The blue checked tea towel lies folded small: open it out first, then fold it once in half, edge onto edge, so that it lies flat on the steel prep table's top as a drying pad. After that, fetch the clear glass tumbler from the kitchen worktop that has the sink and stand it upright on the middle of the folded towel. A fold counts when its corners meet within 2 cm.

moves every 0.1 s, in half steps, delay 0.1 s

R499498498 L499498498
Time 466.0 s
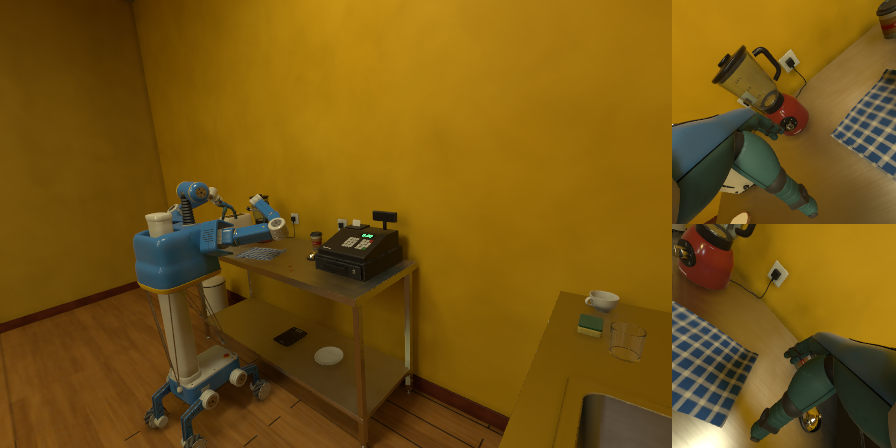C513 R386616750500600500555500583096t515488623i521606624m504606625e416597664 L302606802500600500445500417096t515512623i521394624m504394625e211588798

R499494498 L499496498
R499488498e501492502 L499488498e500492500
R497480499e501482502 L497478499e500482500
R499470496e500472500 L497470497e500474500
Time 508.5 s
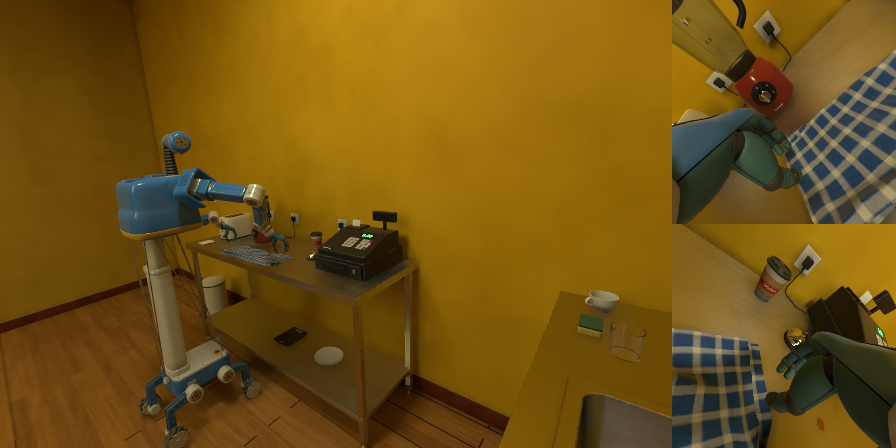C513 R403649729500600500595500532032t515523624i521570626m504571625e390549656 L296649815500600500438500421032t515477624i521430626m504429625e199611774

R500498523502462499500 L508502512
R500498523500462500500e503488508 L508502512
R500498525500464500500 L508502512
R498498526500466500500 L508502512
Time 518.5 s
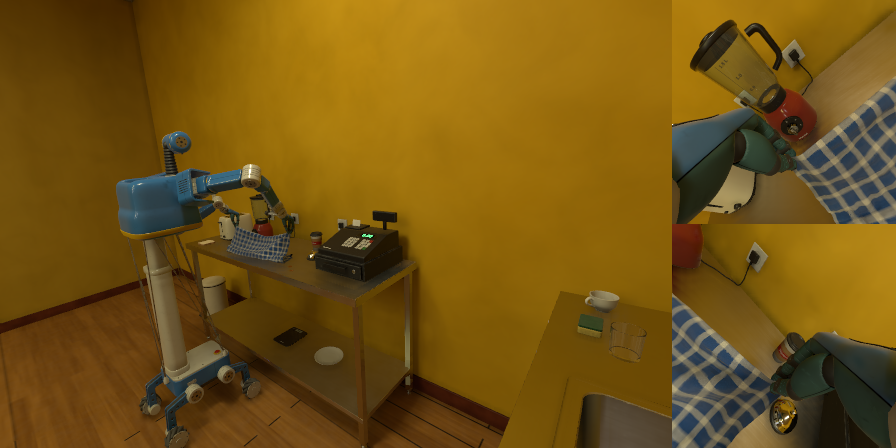C513 R418619744503600505553494584000t516539625i521551626m506550625e390524655 L307619819504600505445507417000t514460625i520447626m504450625e216609784

R550400510505500496500 L529400498505498496500
R546400516505500496500 L526400508505498496500
R539396522505502496500e491478493 L526398519506500498500
R531396529505502496500e495486498 L524398528506500498500
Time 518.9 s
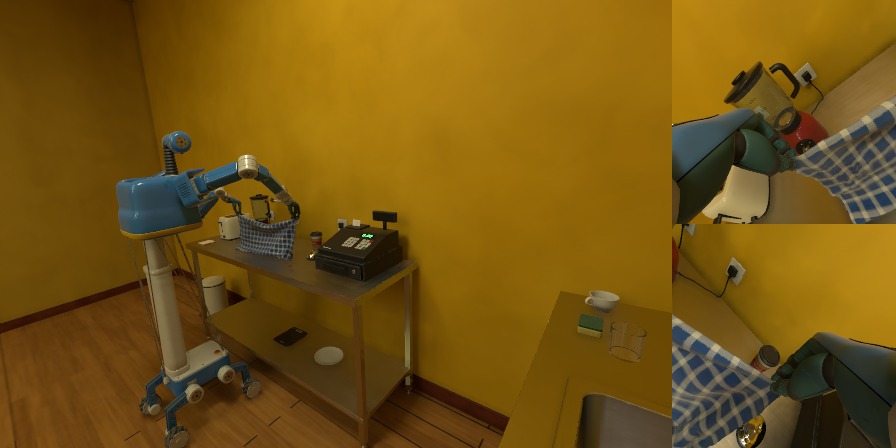C513 R429597746506599509553489584000t516539625i521551626m506550625e386512654 L314597820507599509447511416000t514460625i520447626m504450625e230605792

R529400534505500496500e497484510 L521400537505500496500
R527400541505500496500e499482522 L521400543507500495500
R526404544505500496500e502484529 L521406548507500495500
R527414548507500495500e504488537 L524418551505500496500
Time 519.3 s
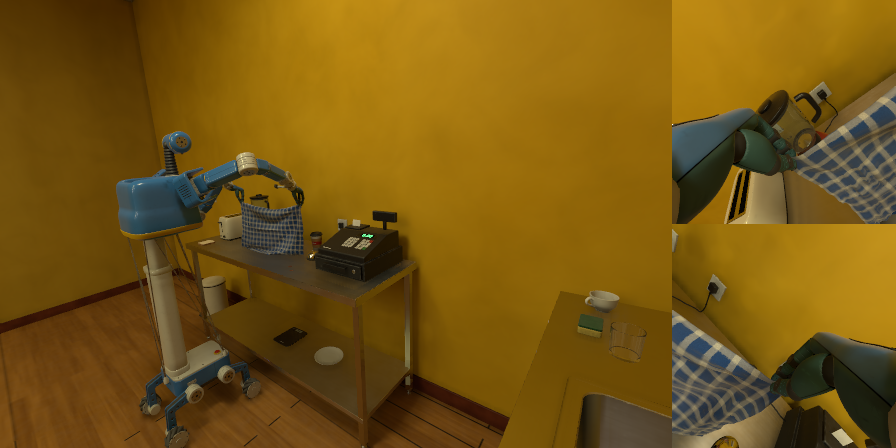C513 R437576754508599513553485583000t516539625i521551626m506550625e386509655 L320576828509599514447516417000t514460625i520447626m504450625e244594803

R528426550e504492543 L524428551505500496500
R524444545503500497500e505496545 L522444545505500496500
R519458536503500497500e505498539 L519458536
R510472524504500499500e503500528 L512472523503500497500
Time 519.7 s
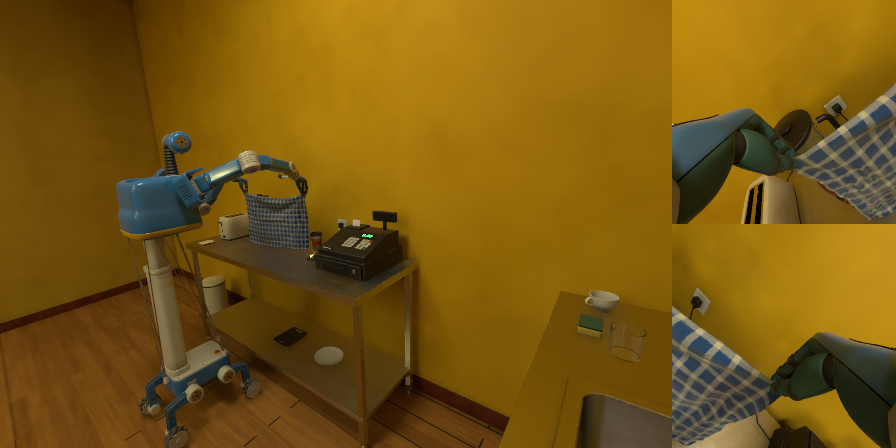C513 R443562765510598516553481583000t516539625i521551626m506550625e386507663 L326562839511598516447520417000t514460625i520447626m504450625e252582809

R504484511 L504482511
hold
R495494498501500497500
R495496498
